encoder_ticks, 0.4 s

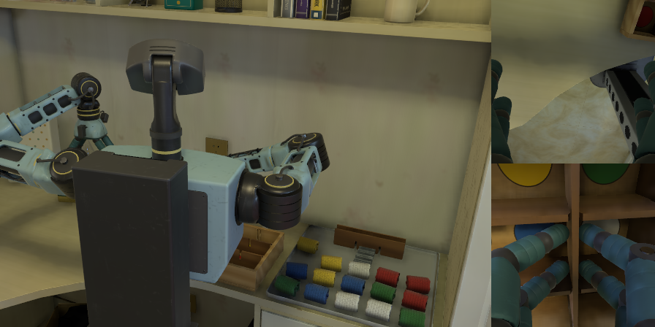R joints 94 11 -110 98 90 -64 6, 397 51 58, 3 12 -99, 15 98 12, 6, tips 19 -11 130, 19 12 131, -19 12 131, -19 -11 131. L joints 128 91 -97 130 -69 114 -46, 310 342 289, 0 0 -100, 0 -100 0, 112, tips 19 66 131, 19 -66 131, -19 -66 131, -19 66 131. Torso joints 658. Base. Camera -824 -389 808, 90 23 -37, 26 -97 3
3123,2169,798,3168,3076,1323,2113,6,19,-11,130,19,12,131,-19,12,131,-19,-11,131,3509,3081,942,3526,1262,3343,1521,112,19,66,131,19,-66,131,-19,-66,131,-19,66,131,658,0,0,2048

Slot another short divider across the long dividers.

3173,2225,831,3214,3118,1283,2127,9,19,-12,131,19,12,131,-19,13,131,-19,-12,131,3509,3080,942,3527,1262,3342,1522,112,19,66,131,19,-66,131,-19,-66,131,-19,66,131,658,0,0,2048
